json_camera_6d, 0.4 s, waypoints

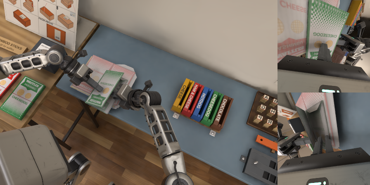R -98 14 937, -66 -6 75, 58 59 56, 11. L -160 -16 928, 70 59 41, 54 -6 -84, 0. Base. Camera 906, 0 -41 -91
{"right": {"position": [-0.098, 0.014, 0.937], "rotation": [0.477, -0.805, 0.354, 0.584, 0.591, 0.557], "gripper": 0.011}, "left": {"position": [-0.160, -0.016, 0.928], "rotation": [0.473, -0.804, 0.360, 0.540, -0.059, -0.840], "gripper": 0.000}, "base": [0.000, 0.000, 0.000]}

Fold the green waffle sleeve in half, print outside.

{"right": {"position": [-0.085, 0.025, 0.918], "rotation": [0.475, -0.802, 0.362, 0.567, 0.594, 0.572], "gripper": 0.012}, "left": {"position": [-0.164, -0.023, 0.943], "rotation": [0.471, -0.805, 0.360, 0.543, -0.058, -0.838], "gripper": 0.000}, "base": [0.000, 0.000, 0.000]}
